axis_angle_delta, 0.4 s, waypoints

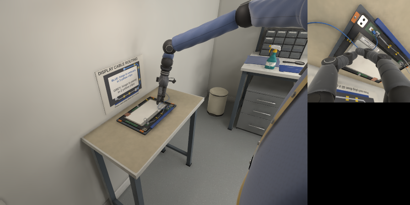R 844 -393 890, 9 20 -97, -67 73 9, 23, tips 0 -15 176, 15 0 172, -15 61 178. Base. Camera 164 330 1468, 61 -59 -52, -72 -70 -5

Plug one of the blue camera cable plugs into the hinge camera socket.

position: 0.0 0.0 0.0; gripper: 2.8; thumb: 0.0 -0.3 0.0; index: 0.0 0.7 0.4; middle: 0.0 0.0 0.0
base: 0.0 0.0 0.0
